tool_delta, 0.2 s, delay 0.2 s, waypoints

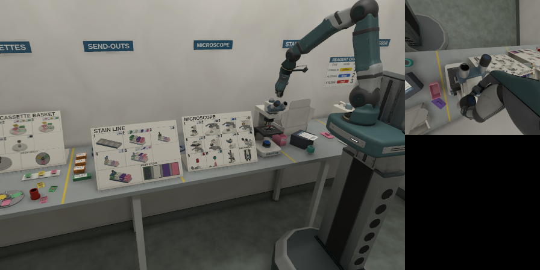R 462 420 1463, 22 71 67, -58 65 -49, 14, tips 17 26 124, 16 66 126, 6 45 62. Base. Camera 796, 1 43 90, 100 -3 0

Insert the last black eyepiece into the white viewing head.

R522506468496484471488t502523493i503478493m500500500 B501500499
